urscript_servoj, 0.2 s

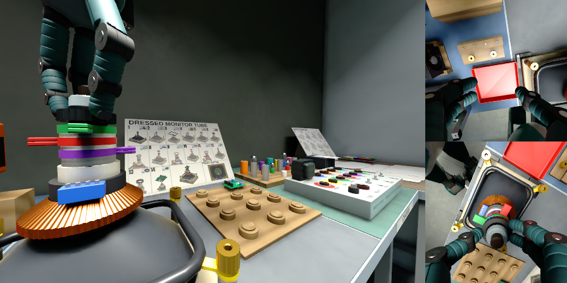R joints 153 32 -88 102 125 -79 43, 339 94 228, 0 0 -100, 59 81 0, 35, tips 0 -27 145, 12 26 146, -12 26 146. L joints 131 112 -78 131 -62 99 -30, 345 333 228, 0 0 -100, 17 -99 0, 53, tips 0 36 145, 12 -34 146, -12 -35 147. Torso joints 365. Base. Head -7 2. Camera 183 -11 197, 99 -12 -4, -12 -99 0
servoj([2.6706, 0.5649, -1.5294, 1.7797, 2.1742, -1.3752, 0.7516]) # right
rq_move(184) # right
set_thumb([0.000, -0.027, 0.145]) # right
set_index([0.012, 0.026, 0.146]) # right
set_middle([-0.012, 0.026, 0.146]) # right
servoj([2.2933, 1.9464, -1.3587, 2.2807, -1.0875, 1.7286, -0.5308]) # left
rq_move(148) # left
set_thumb([0.000, 0.036, 0.145]) # left
set_index([0.012, -0.034, 0.146]) # left
set_middle([-0.012, -0.035, 0.147]) # left
set_torso([0.365])
set_base([0.000, 0.000, 0.0000])
set_head([-0.1211, 0.0361])

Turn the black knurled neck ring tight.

servoj([2.7010, 0.5628, -1.5671, 1.7731, 2.2024, -1.3491, 1.2161]) # right
rq_move(214) # right
set_thumb([0.000, -0.012, 0.141]) # right
set_index([0.012, 0.014, 0.143]) # right
set_middle([-0.012, 0.015, 0.143]) # right
servoj([2.2946, 1.9453, -1.3576, 2.2785, -1.0867, 1.7305, -0.5311]) # left
rq_move(146) # left
set_thumb([0.000, 0.035, 0.145]) # left
set_index([0.012, -0.034, 0.147]) # left
set_middle([-0.012, -0.034, 0.147]) # left
set_base([0.000, 0.000, -0.0001])
set_head([-0.1198, 0.0373])
